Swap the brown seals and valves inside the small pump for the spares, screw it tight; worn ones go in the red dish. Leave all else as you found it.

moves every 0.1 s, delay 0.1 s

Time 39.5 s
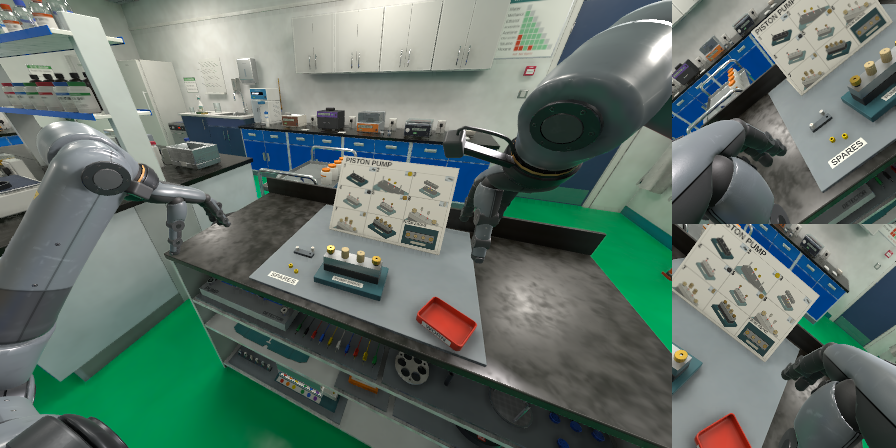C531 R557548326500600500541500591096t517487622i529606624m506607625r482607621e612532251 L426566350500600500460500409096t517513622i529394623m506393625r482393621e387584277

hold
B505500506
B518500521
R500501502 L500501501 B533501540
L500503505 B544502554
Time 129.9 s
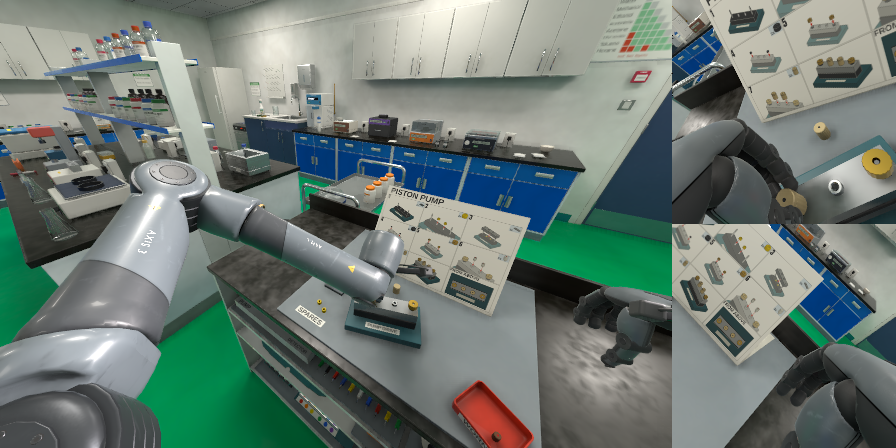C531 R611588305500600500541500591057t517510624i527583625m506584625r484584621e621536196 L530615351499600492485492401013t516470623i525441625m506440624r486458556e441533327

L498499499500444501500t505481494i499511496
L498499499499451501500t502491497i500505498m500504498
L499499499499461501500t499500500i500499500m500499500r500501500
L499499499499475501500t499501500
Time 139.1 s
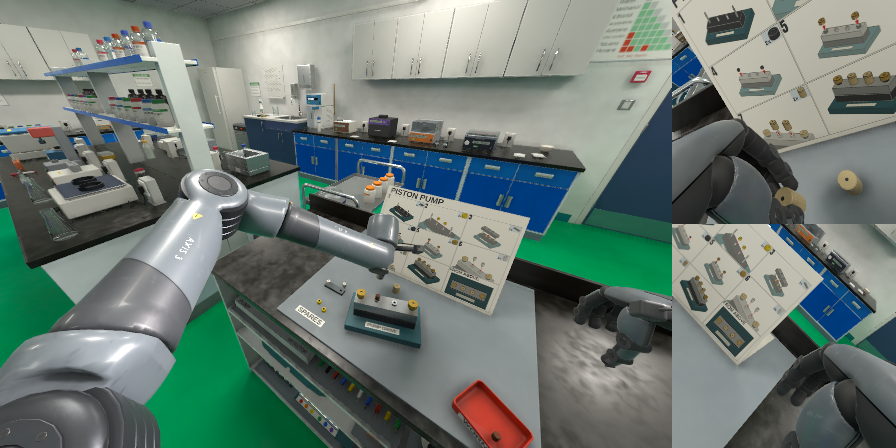C531 R611588305500600500541500591057t517510624i527583625m506584625r484584621e621536196 L537624379496600491471491405013t517470623i525441625m506440624r486457556e451539330

L500521503501519499500
L500514500501509499500t502483495i499510497
L500509500t501492498i500505499m500504499
L500504500t500501500i500500499m500499500
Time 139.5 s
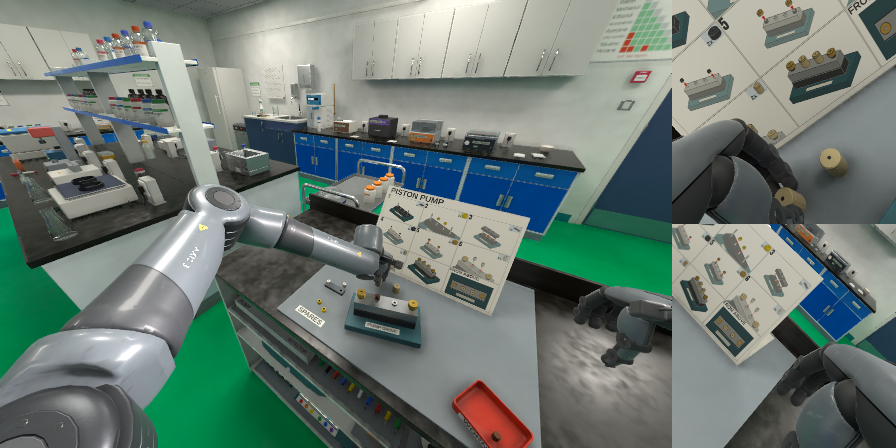C531 R611588305500600500541500591057t517510624i527583625m506584625r484584621e621536196 L538634380494600494443492418013t517470623i525441625m506440624r486457556e449545331

Li500499500
Lt500501500i500499500m500498500
Lt500501500i500498500m500498500
L500501500t500503500i500497500m500497500
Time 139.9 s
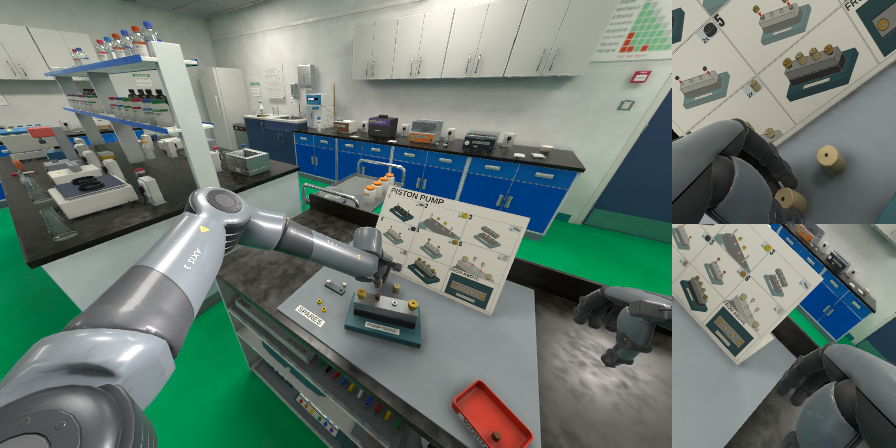C531 R611588305500600500541500591057t517510624i527583625m506584625r484584621e621536196 L538635381495600494443492418017t517472624i525439625m506438625r486457556e449546331

Lt500506500i501491500m500493500r500501504
L500498500t500501500i500497500m500498500r500502506
L500490499t500497500r500502507
L500479498t500495500r500501505
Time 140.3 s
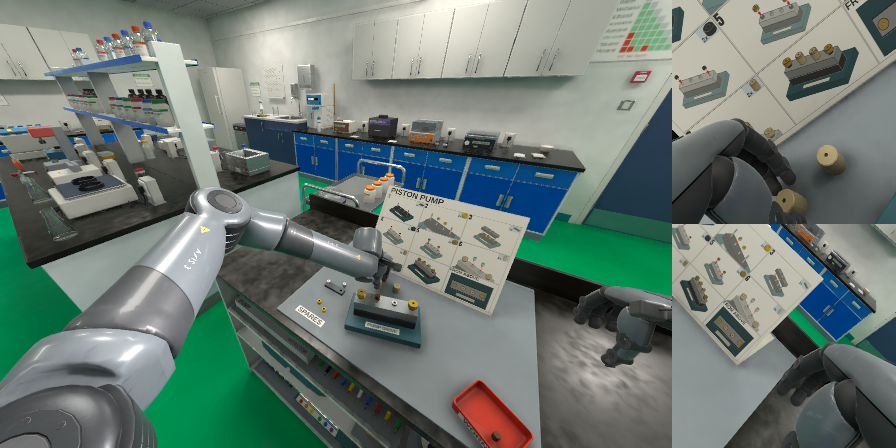C531 R611588305500600500541500591057t517510624i527583625m506584625r484584621e621536196 L538635381495600494443492418027t517476624i525433625m506433625r487458559e449546331

L499466495r500500504e491479496
L497458488501501499500e485473494
L493458474503503498500
L489463462504503497500r500500501
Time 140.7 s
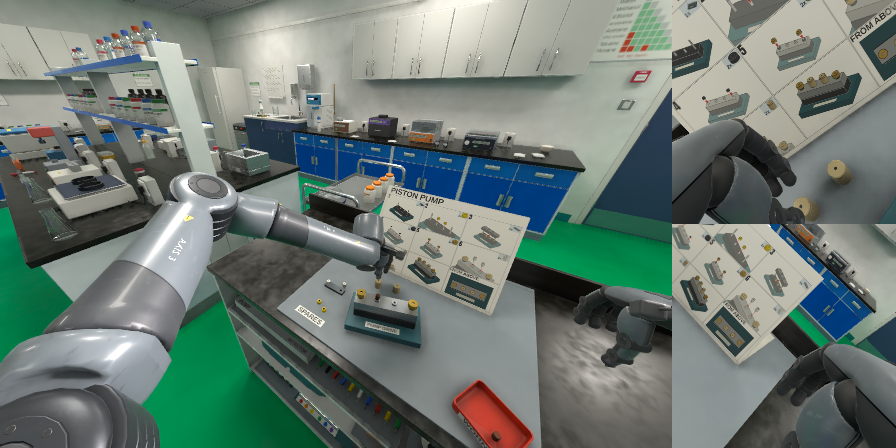C531 R611588305500600500541500591057t517510624i527583625m506584625r484584621e621536196 L537621378496600495442493418021t517472624i525435625m506435625r487460566e445538329

L487473454504503497500
L487483453503503497500
L489494461503503498500e476496490
L491500470503503498500e483499492
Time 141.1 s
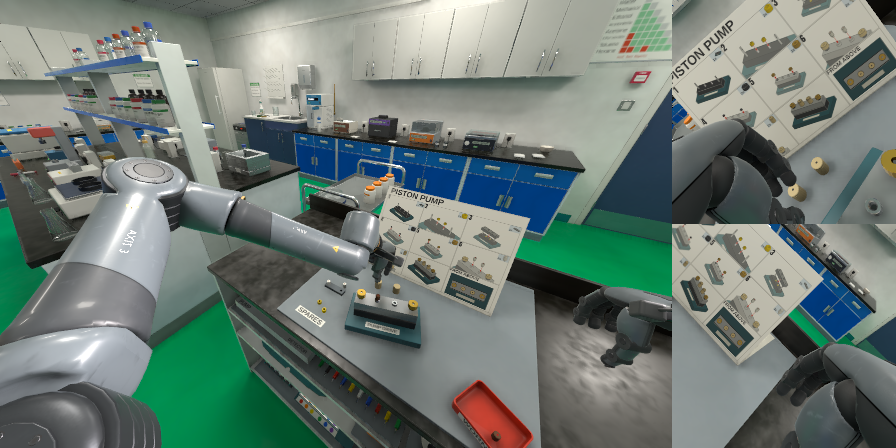C531 R611588305500600500541500591057t517510624i527583625m506584625r484584621e621536196 L532609360501600502439502421021t517472624i525435625m506435625r487460567e430532324

L495503481502502498500
L496504489501501499500
L498504495
L499502498500501500500
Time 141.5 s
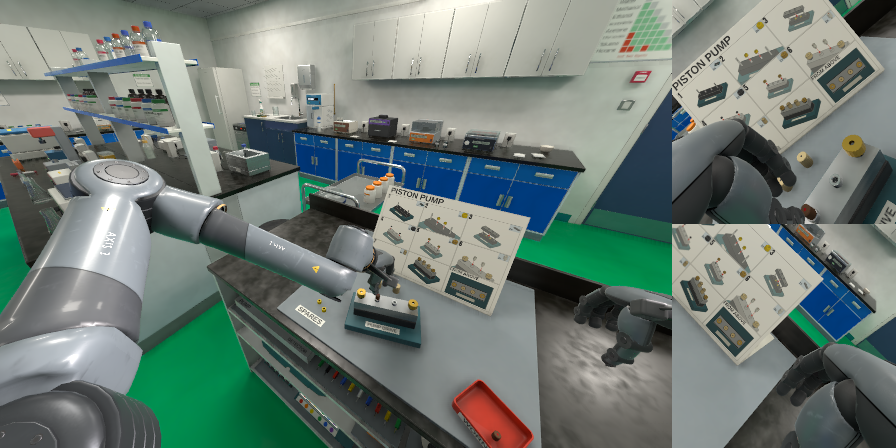C531 R611587305500600500541500591057t517510624i527583625m506584625r484584621e621536196 L529609351504600506436507423021t517472624i525435625m506435625r487460567e424532322

hold
L500500500500500500500
L500501500
L500506501
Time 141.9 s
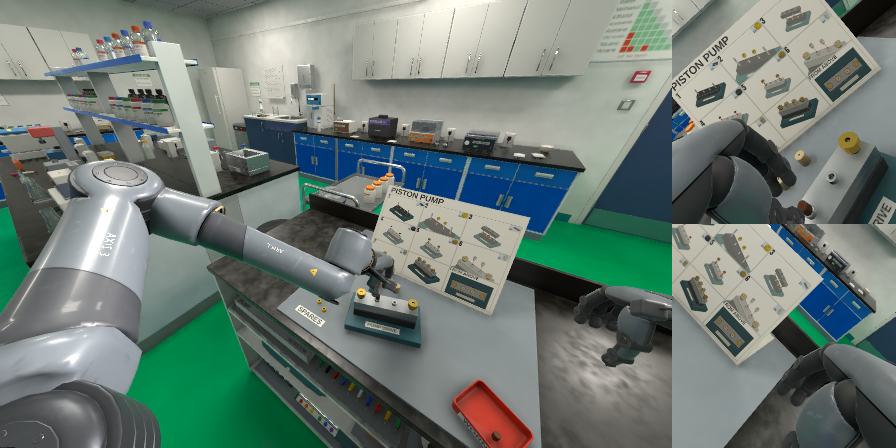C531 R611587305500600500541500591057t517510624i527583625m506584625r484584621e621536196 L529609350504600506436507424021t517472624i525435625m506435625r487460567e424532322

L500512501500499499500
L499515501
L499515500500500500500t500496500i500505500m500504500
L500512499t500495500i499507500m500505500
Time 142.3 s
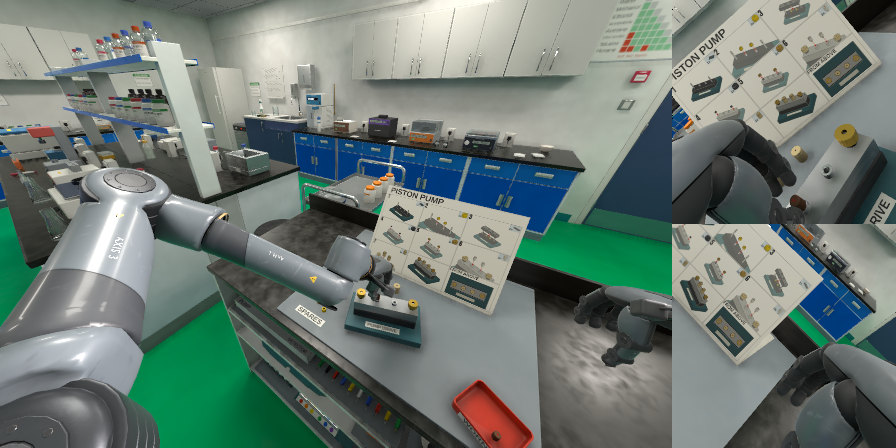C531 R611587305500600500541500591057t517510624i527583625m506584625r484584621e621536196 L529614351505600506437507423020t517472624i525435625m506435625r487460567e424535323

L500507499t500495500i499507500m500505500
L500503500t500495500i499507499m500505500
Lt500495500i499507499m500505500
Lt500500499i500502500m500506500
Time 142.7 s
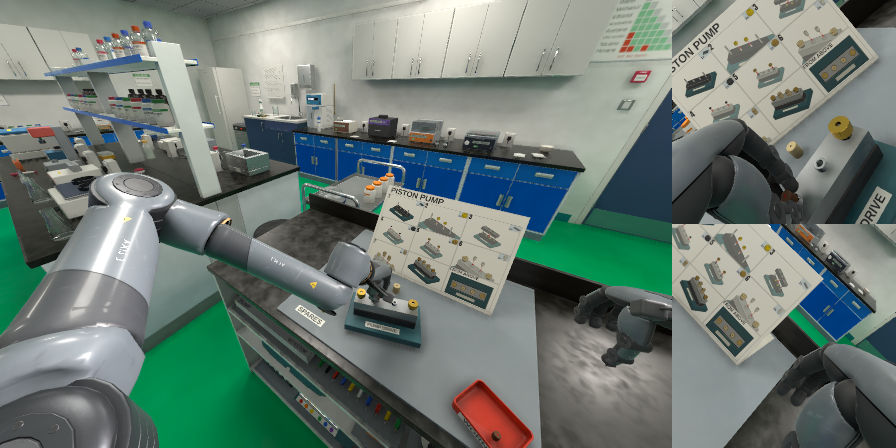C531 R611587305500600500541500591057t517510624i527583625m506584625r484584621e621536196 L529617350505600506436507423008t517466624i524443625m506442625r487460567e425537324

Lt500500499i500501499m500506499
Lt500495499i500504499m500501499
Lt501490498i499507498m500501498r500500499
L500499500t501486496i499508497m500502498r500500497
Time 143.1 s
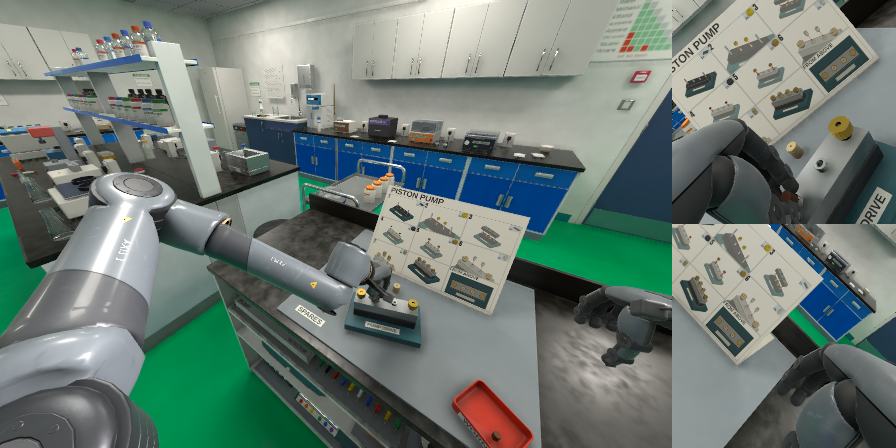C531 R611587305500600500541500591057t517510624i527583625m506584625r484584621e621536196 L529617350505600506436507423004t516466624i524443625m506446624r487460567e425537324

L500493500t502487496i499509497m500503498
L500486500t502490497m500502499r500500497
L500480499500501500500t503492498i499508498r500500497e498485495
L503477496500502500500i499508497m500501500r500500497e498484495
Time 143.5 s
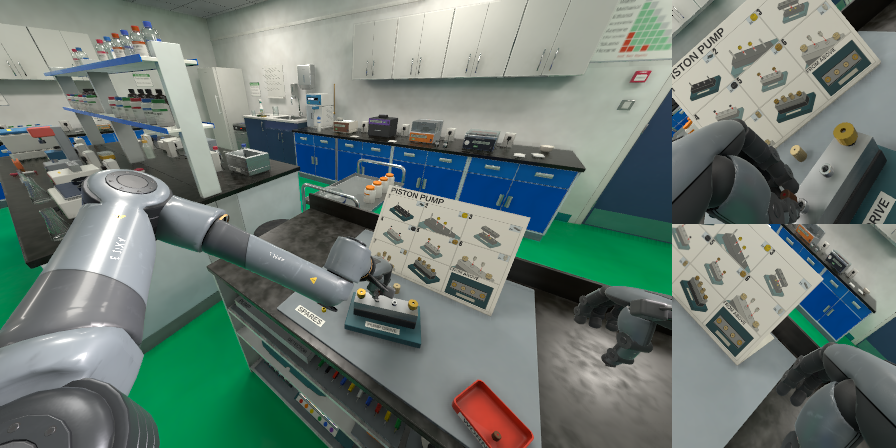C531 R611587305500600500541500591057t517510624i527583625m506584625r484584621e621536196 L529613350505600506436507423002t516464623i524443626m506447623r487460563e424536323

L512479487500505500500r500500497
L521485477499508500500r500500497
L531492467500511500500
L537497461500512500500r500499498
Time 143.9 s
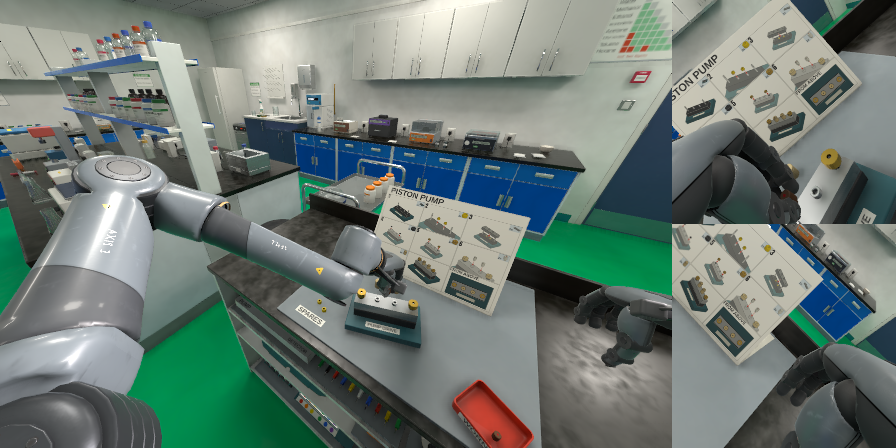C531 R611587305500600500541500591057t517510624i527583625m506584625r484584621e621536196 L535605343505600505430507429003t516464624i524444625m506447623r487459559e426531322

L539502458500511500500e535499511
L540506456500511500500e538500511
L538509457500511500500r500499499e540506509
L538513458500511500500e541511508
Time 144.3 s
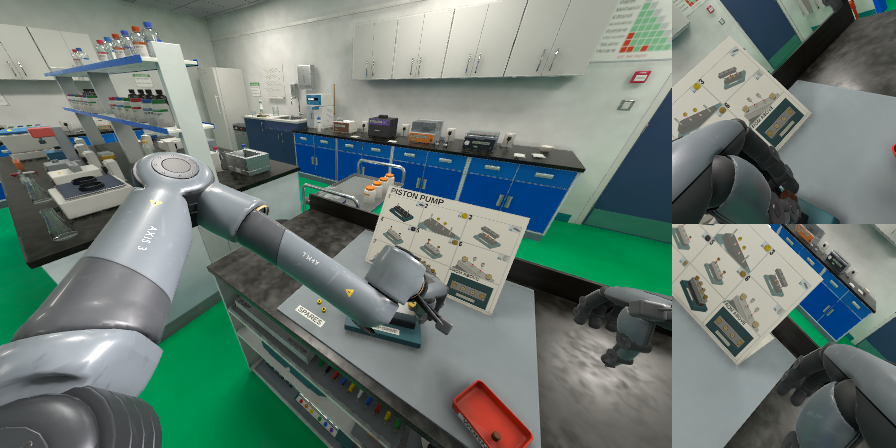C531 R611588305500600500541500591057t517510624i527583625m506584625r484584621e621536196 L552607324505600504418507443003t516464624i524444625m506447623r487458558e441531327

L537517459500512500500e544513505
L536520461500512499500e542515503
L532525464500511499500t503490497i499509497m500502499r500499499e539520501
L527529469500511500500t503488497e533523500
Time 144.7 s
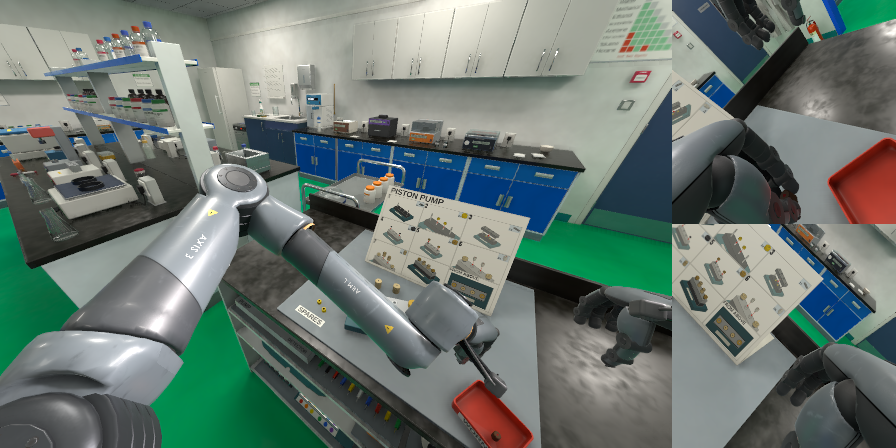C531 R611588305500600500541500591057t517510624i527583625m506584625r484584621e621536196 L567615306506600503410507458003t516464624i524444625m506447623r486458557e460536329

L518528480500511500500m500503499e522521499
L509523490500510499500e510516500
L503517496500507499500t503489496i499510496
L501512499500504499500t502492498i499509497m500500499
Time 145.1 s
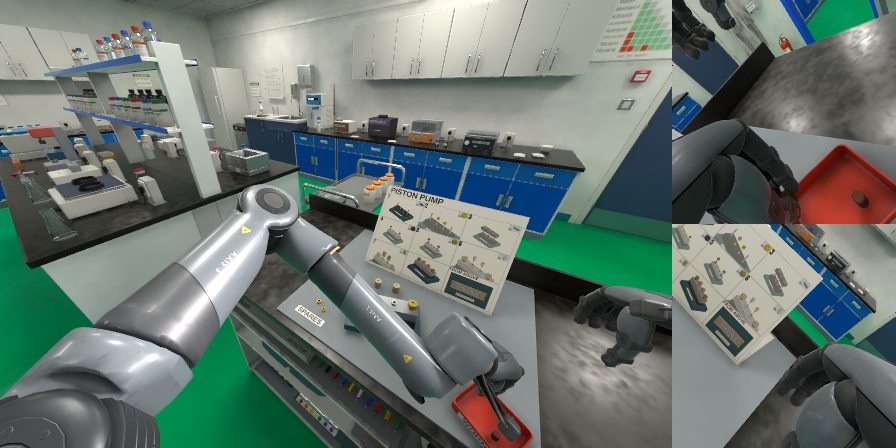C531 R611588305500600500541500591057t517510624i527583625m506584625r484584621e621537196 L574626298506600502404507472002t516463624i524443626m506448623r486457556e470545329

L500506499
hold
hold
hold
L498502500499500501500
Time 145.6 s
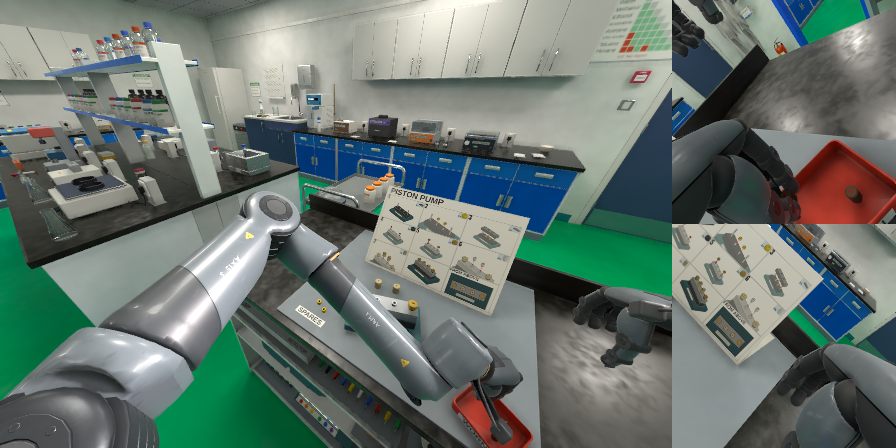C531 R611588305500600500541500591057t517510624i527583625m506584625r484584621e621536196 L574628298507600502404508474002t516464624i524443626m506447623r486457556e471547329

L497505500499501501500
L498508500
L499511500
L499512500
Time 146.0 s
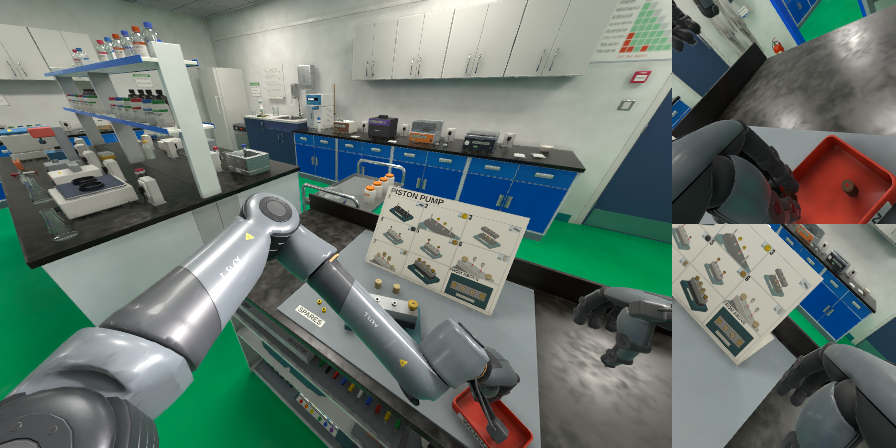C531 R611588305500600500541500591057t517510624i527583625m506584625r484584621e621536196 L574630298506600501403507475002t516464624i524443626m506447623r486457556e470548329

L499512500
L500509500
L500505500t502494498i499507498m500500501
L500502500t501498499i500502499m500500501
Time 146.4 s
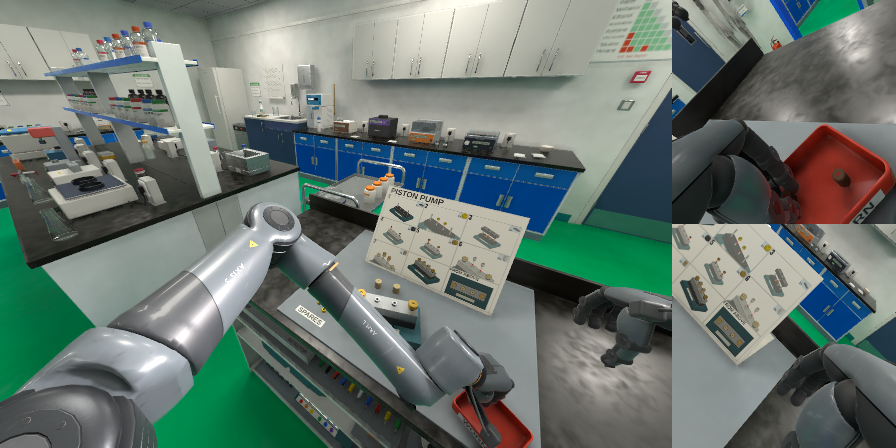C531 R611588305500600500541500591057t517510624i527583625m506584625r484584621e621536196 L573635298506600501403507475002t516464624i524443626m506447623r486457556e471553329

Lt500501500i500499500m500499500
Lt500501500i500499500
L500501499t500502500i500498500m500497499
Lt500503500i500498500m500497500
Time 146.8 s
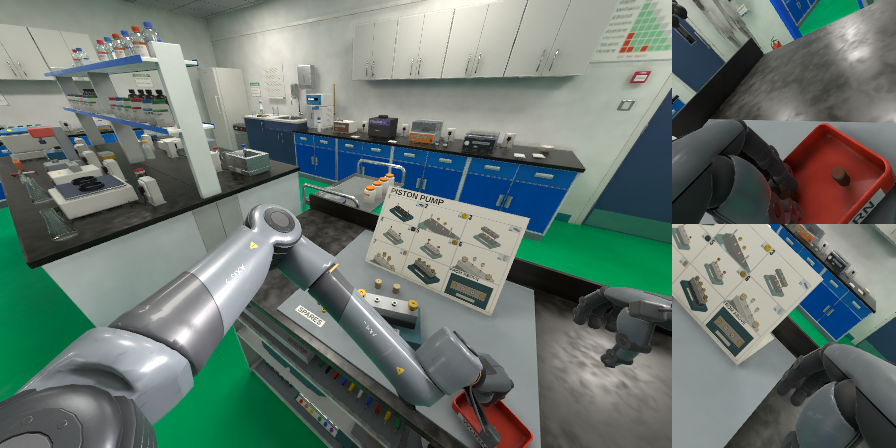C531 R611588305500600500541500591057t517510624i527583625m506584625r484584621e621536196 L574635298507600501403507475005t516465624i524442626m506446623r486457556e471553329

Lt500505500i501493499m500493500r500501502
Lt501505500m500493501r500502506
Li500496499m500494501r500503506
Lt500501500r500502506
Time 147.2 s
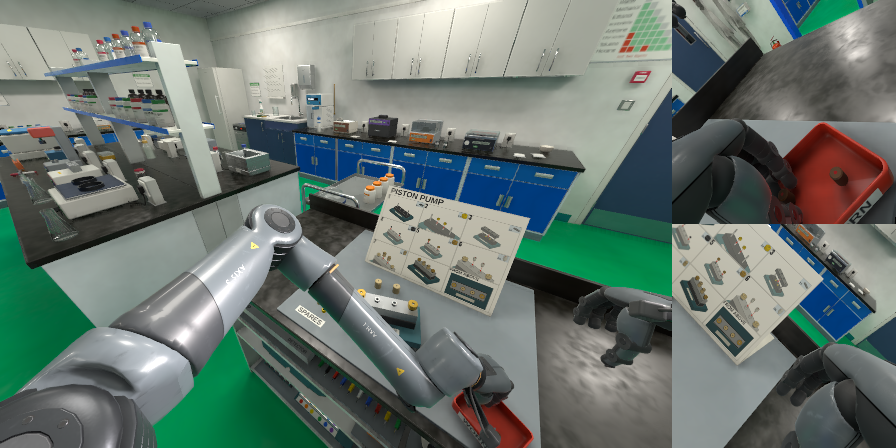C531 R611588305500600500541500591057t517510624i527583625m506584625r484584621e621536196 L574636298507600501403507475016t516470624i525436625m506440623r487458558e471553329

L500497500i500501500m500498501r500501505
L500490500
L500481501500504502500
L500473503499514505500r500500501e504454495
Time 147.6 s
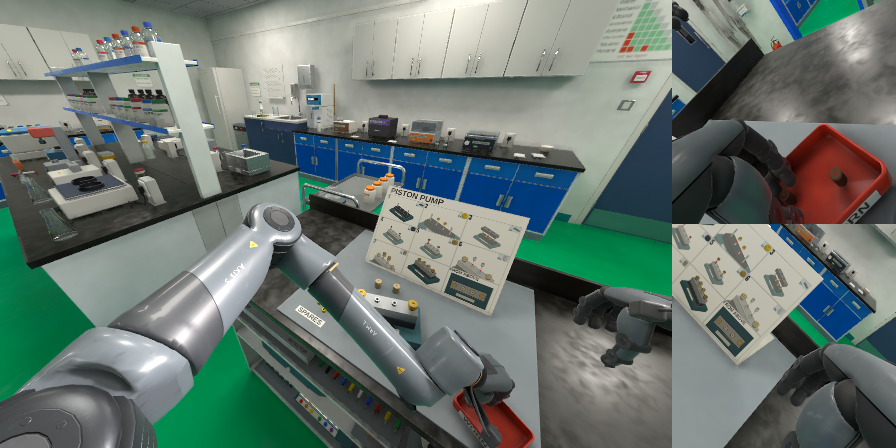C531 R611588305500600500541500591057t517510624i527583625m506584625r484584621e621536196 L574634298507600501403507475019t516471624i525436625m506436624r487460566e471552329

L501470503499521506500t500503500i500497500m500496500e508441489
L501477504499519504500t500505500i501494500m500494500
L499487504500514503500
L498492504500511502500
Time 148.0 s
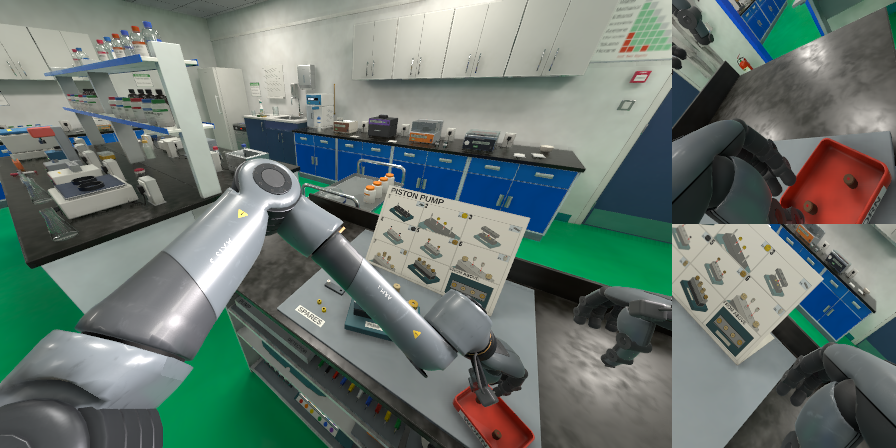C531 R611588305500600500541500591057t517510624i527583625m506584625r484584621e621536196 L573624299499600500400499500024t516473624i525433625m506433624r487460566e473532326

L499492503500511502500
L499492504501511502500e518466478
L500492504501511502500e518469476
L500493505501510502500e505490492
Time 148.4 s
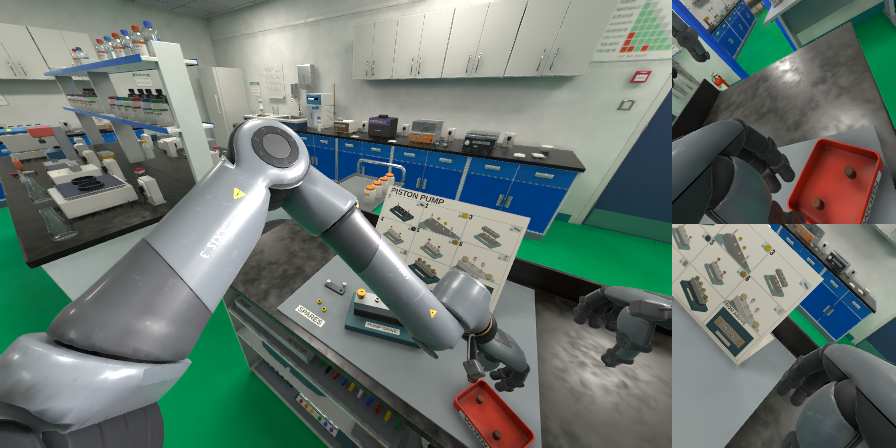C531 R611588305500600500541500591057t517510624i527583625m506584625r484584621e621536196 L572621301495600501402495517030t516476624i526430625m506430624r487460566e478518318

L498494504501510502500e490513511
L495495505500511503500
L492494511501518504500
L489491517503527505500
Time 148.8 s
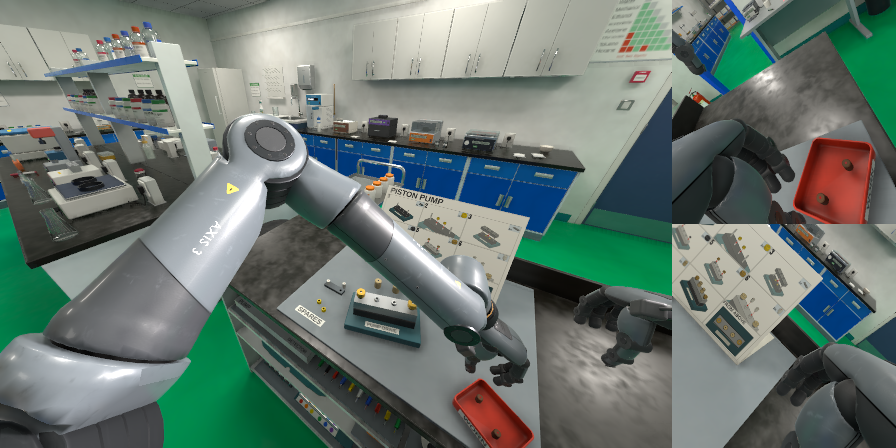C531 R611587305500600500541500591057t517510624i527583625m506584625r484584621e621536196 L571618303492600502406492533030t516476624i526430625m506430624r487460566e476520320

L487489519503533505500e490533514
L485489523503539504500e499527508
L482489528504547504500e507524504
L479491533505553503500e514521501
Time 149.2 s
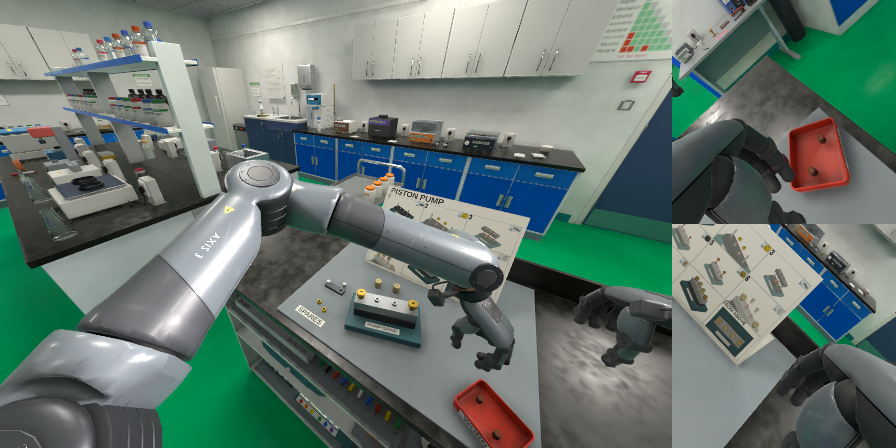C531 R611588305500600500541500591057t517510624i527583625m506584625r484584621e621536196 L566613312490599511433485572030t516476624i526430625m506430624r487460566e471535327

L478493537504555502500e515513497
L477495538503555501500e517511497
L478497537501555501500e515509495
L480500534500555501500e516506494
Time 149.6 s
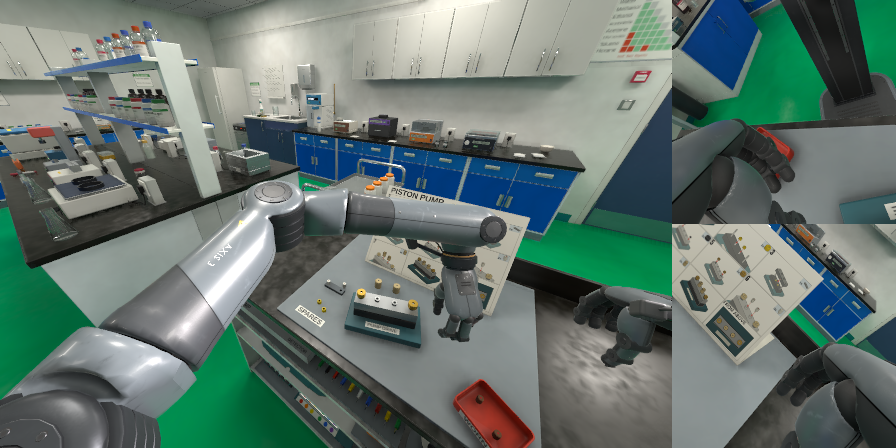C531 R611588305500600500541500591057t517510624i527583625m506584625r484584621e621536196 L558609328502598519506481598030t516476624i526430625m506430624r487460566e476542327

L484502530500554502500e518506494
L488503526500552503500e517505494
L491504520499548504500e515502494
L494505514499536505500e512501494
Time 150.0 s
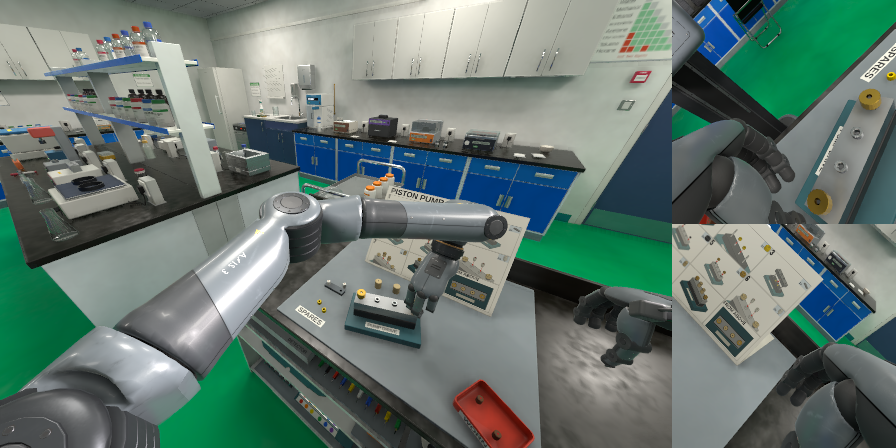C531 R611588305500600500541500591057t517510624i527583625m506584625r484584621e621536196 L551610341513599509576484563030t516476624i526430625m506430624r487460566e483545325

L497507508500521504500
L499505504501509503500
hold
hold
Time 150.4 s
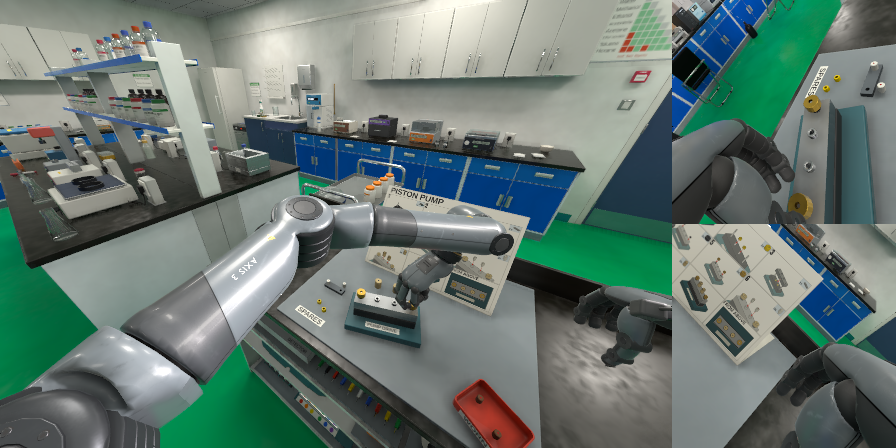C531 R611587305500600500541500591057t517510624i527583625m506584625r484584621e621536196 L549612345510600502594490532030t516476624i526430625m506430624r487460566e487546323

L500500500
hold
L501502500
L501506501501501499500
L501509501
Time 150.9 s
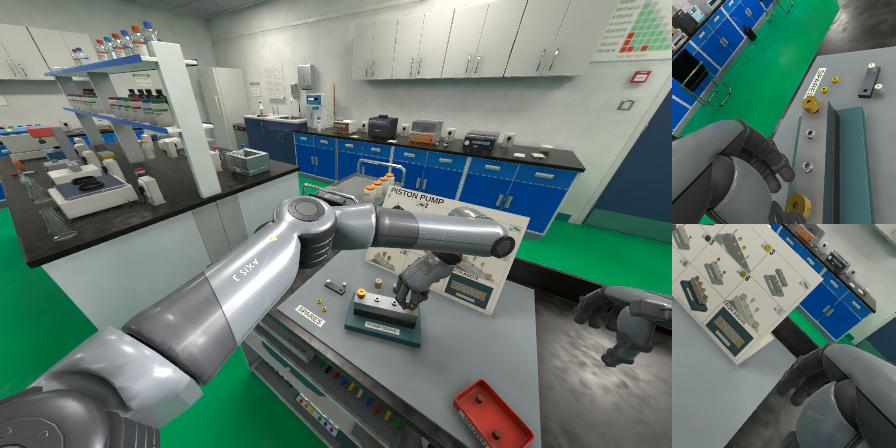C531 R611587305500600500541500591057t517510624i527583625m506584625r484584621e621536196 L550612345509600503594490532030t516476624i526430625m506430624r487460566e487546323

L500510500
L500510500t501492500i500505500m500505500
L500507500
L500504500t500493500i499505500m500505500
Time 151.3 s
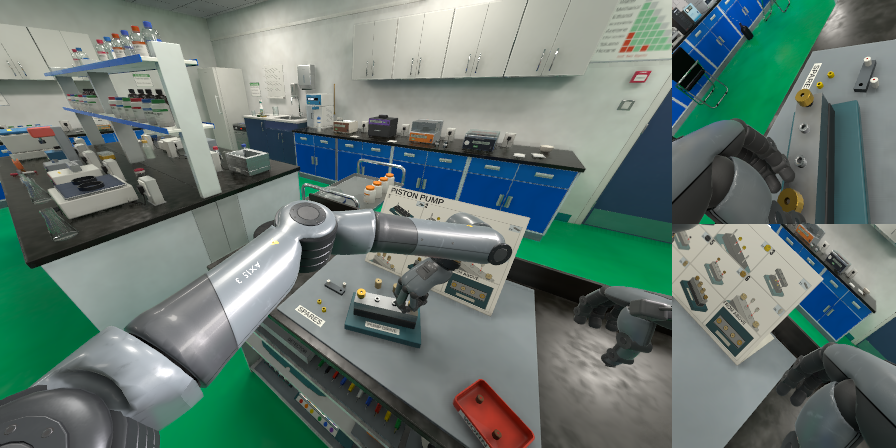C531 R611587305500600500541500591057t517510624i527583625m506584625r484584621e621536196 L550616345510599504594489531027t516474624i526431625m506431624r487460566e487548323

Lt500499499i499505500m500505500
Lt500500499i499505500m500505500
Li499506500m500499500
Li499506500m500499500
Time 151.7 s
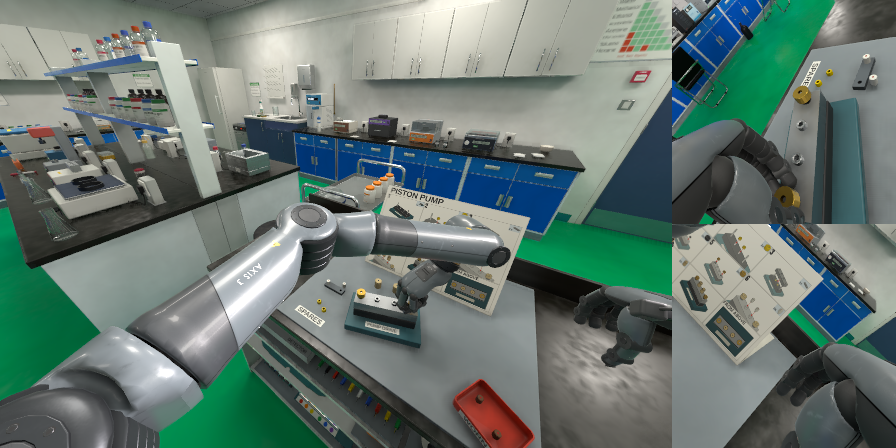C531 R611587305500600500541500591057t517510624i527583625m506584625r484584621e621536196 L550617345510599504594489531018t517472624i525438625m506437625r487460566e487549323

Lt500498500i500501500m500502500
Lt502477493i499510496m500512496r500499499
Lt505461483i499519491m500519491r500500497
Lt505460481i498520491m500519490
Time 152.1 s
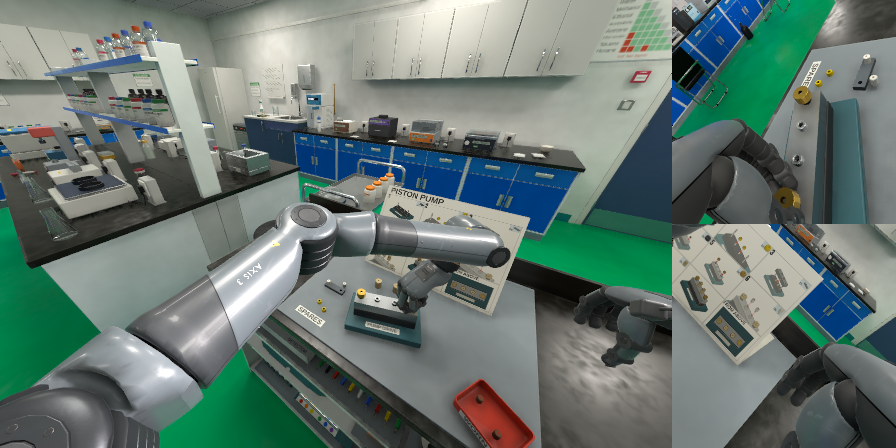C531 R611587305500600500541500591057t517510624i527583625m506584625r484584621e621536196 L550617345510599504594489531015t517471624i525440625m506438625r487460566e487549323

Lt505460481i498520491m500520490r500500497
Lt505461481r500500497
Lr500500497
Lt506456476i498523489m500522488r500500497
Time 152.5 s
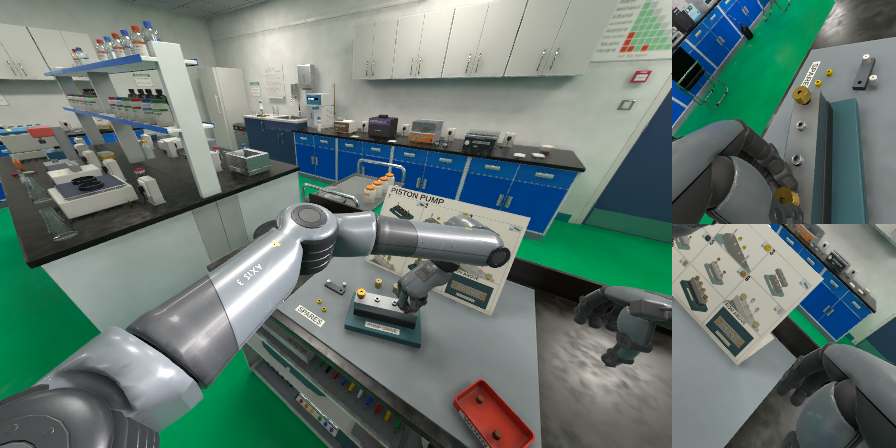C531 R611587305500600500541500591057t517510624i527583625m506584625r484584621e621536196 L550617345510599504594489531013t517470623i525442624m506439624r487460562e488549323

Lt507452472i498525488m500524487r500500497
L500499499500498499500t508449467i498528485m500527484
L500499498500495499500r500499498
L500499498500492500500
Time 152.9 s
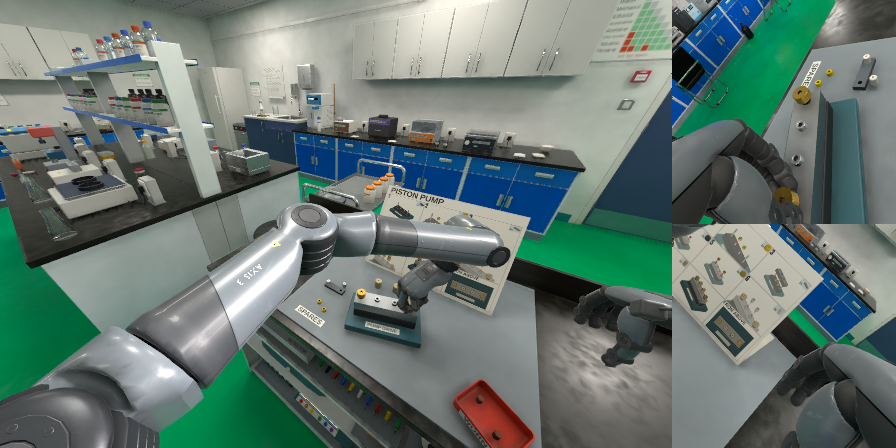C531 R611587305500600500541500591057t517510624i527583625m506584625r484584621e621536196 L550617345510599504594489532012t517469623i525442624m506439624r487460559e487549323

L500499498500489500500i498527486r500499499
L501499497500487499500
L501499497500486499500t510449467r500499499
L501499497500486499500
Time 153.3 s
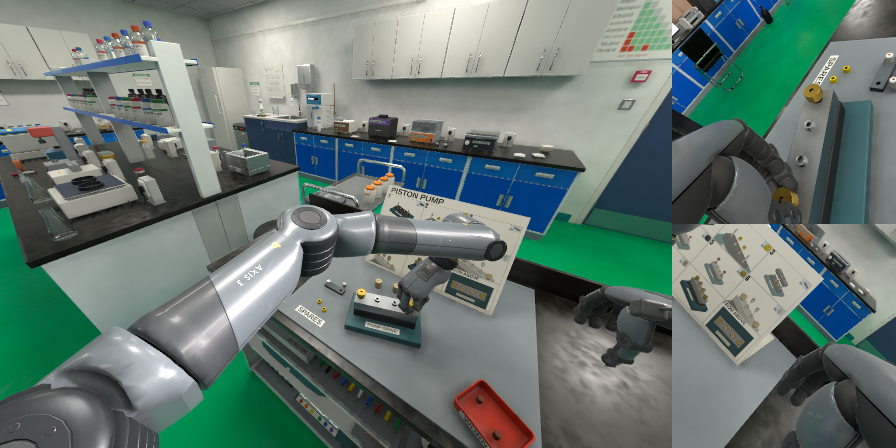C531 R611587305500600500541500591057t517510624i527583625m506584625r484584621e621536196 L550617345509599505588489546012t515469623i524442624m506439624r487459557e488550322

L501499497500486500500e501497500
L502499497500486500500
L502499497500486499500
L502499497500486499500
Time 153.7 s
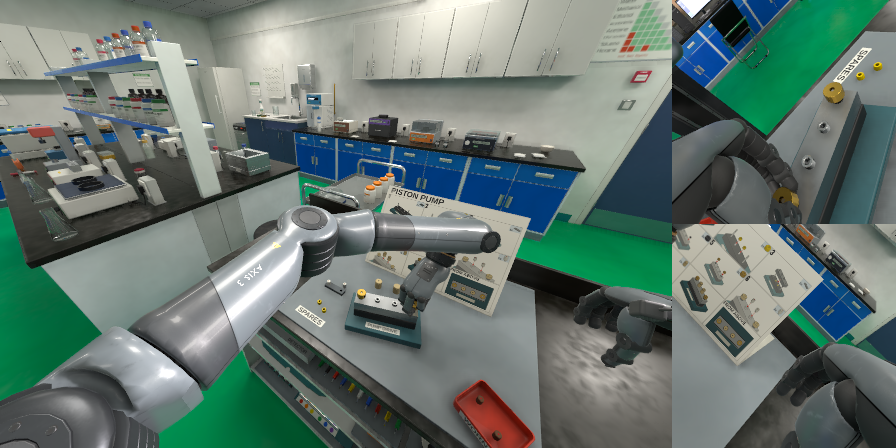C531 R611588305500600500541500591057t517510624i527583625m506584625r484584621e621536196 L550618345507599507576490564012t515469623i524442624m506439624r487458557e488550322

L502499497500486499500
L502499498500489499500
hold
hold
